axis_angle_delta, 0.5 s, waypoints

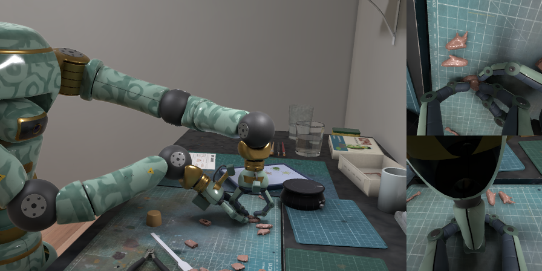R 527 144 751, 76 28 -59, 35 -94 0, 13, tips 0 -13 96, 0 11 96. L 538 145 750, 2 -7 -100, -94 -34 1, 9, tips 0 11 84, 0 -10 84. Camera 746 -514 1081, -42 88 -24, 90 43 2

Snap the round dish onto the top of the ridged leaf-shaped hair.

right position: 0.0 0.0 -0.1; gripper: 0.0; thumb: 0.0 0.4 -0.1; index: 0.0 -0.5 -0.1
left position: 0.0 0.0 0.2; gripper: 0.3; thumb: 0.0 -0.3 0.0; index: 0.0 0.3 0.0
